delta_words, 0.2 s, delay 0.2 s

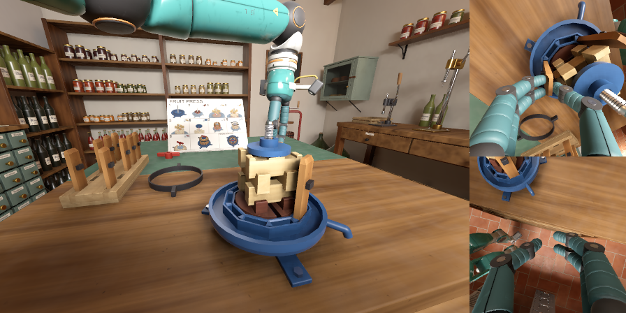R 334 39 121, -23 92 33, 86 3 51, 17, tips 0 -18 146, 12 17 147, -12 17 147. L 90 84 384, -6 99 -10, -39 -11 -91, 7, tips 0 14 146, 12 -10 146, -12 -10 147. Base. Head 24 17. Camera 242, 0 30 96, 100 0 0

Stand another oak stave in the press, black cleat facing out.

R right 0 open 1t500501500i500500500m500500500 L right 1 up 8 away 2 tipaway 0 open 9t500503500i500495500m500494500 B500500500 E499500
